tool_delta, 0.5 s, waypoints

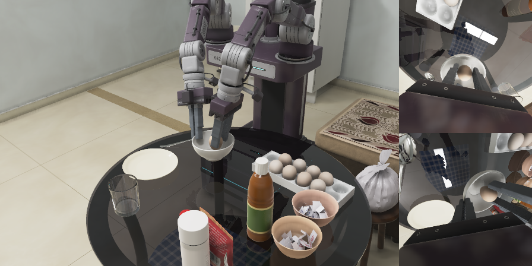R -37 604 1045, 1 86 -50, 77 -33 -55, 5. L 31 593 995, -19 98 4, -53 -7 -84, 41. Camera 1239, -2 49 87, 100 5 0

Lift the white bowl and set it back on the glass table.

R500500499499500500495 L503498516500500500498
